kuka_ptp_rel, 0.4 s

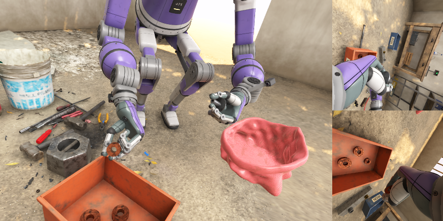R joints 29 12 -6 105 -6 -31 -84, 545 -255 299, 73 -60 -34, 40 77 -49, 0, tips 17 34 123, 18 51 122, 6 46 60, -11 43 56. L joints 42 25 -26 99 107 -32 53, 520 -4 441, 12 -91 39, -66 22 72, 4, tips 14 -33 123, 16 -59 124, 7 -45 63, -11 -43 56. Torso joints 19. Camera 881 -257 652, -80 29 -52, 24 96 16

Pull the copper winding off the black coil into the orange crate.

R: PTP_REL {A1 0.76, A2 0.24, A3 2.72, A4 -2.43, A5 3.51, A6 -4.40, A7 25.38}
R: GRIP(0.0)
L: GRIP(0.5)
L: SET_index({index_x 0.1, index_y -0.7, index_z 0.9})
